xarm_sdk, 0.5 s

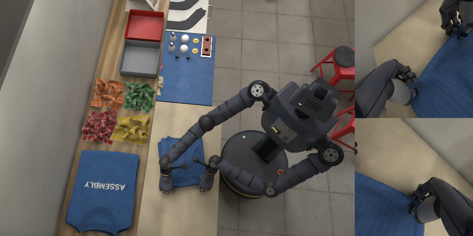R 689 -227 19, -8 -3 -100, 68 73 -8, 6, tips 17 41 121, 20 61 123, 4 63 123, -13 63 122, -28 64 109. L 542 -117 20, 1 -14 -99, -85 -52 6, 5, tips 17 -43 120, 21 -62 124, 4 -63 124, -13 -63 122, -28 -64 109. Base. Camera 889 27 1784, -27 -28 -92, -74 67 1
right.set_servo_cartesian([688.9, -227.0, 19.2, -175.6, -1.9, 137.2])
right.set_gripper_position(54)
right.move_thumb(17.2, 41.1, 120.5)
right.move_index(20.2, 61.2, 123.5)
right.move_middle(3.9, 63.2, 123.1)
right.move_ring(-12.6, 63.2, 121.8)
right.move_little(-27.9, 64.2, 109.1)
left.set_servo_cartesian([542.1, -117.0, 20.3, 176.3, -7.2, -58.1])
left.set_gripper_position(40)
left.move_thumb(16.7, -42.8, 119.9)
left.move_index(21.1, -61.6, 124.1)
left.move_middle(3.9, -63.2, 123.6)
left.move_ring(-12.7, -62.9, 122.1)
left.move_little(-27.6, -64.2, 109.2)
base.move(0.0, 0.0, 0.0)

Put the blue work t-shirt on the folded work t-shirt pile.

right.set_servo_cartesian([684.6, -231.4, 17.2, -175.5, -1.9, 137.2])
right.set_gripper_position(0)
right.move_thumb(18.3, 57.1, 113.8)
right.move_index(20.5, 48.0, 119.9)
right.move_middle(3.8, 58.0, 123.2)
right.move_ring(-12.7, 58.8, 121.9)
right.move_little(-27.7, 60.9, 109.1)
left.set_servo_cartesian([537.3, -120.3, 18.0, 176.2, -7.1, -58.1])
left.set_gripper_position(0)
left.move_thumb(17.6, -57.9, 114.2)
left.move_index(20.6, -47.4, 120.5)
left.move_middle(3.8, -56.7, 122.8)
left.move_ring(-12.8, -57.3, 121.6)
left.move_little(-27.6, -59.7, 109.1)
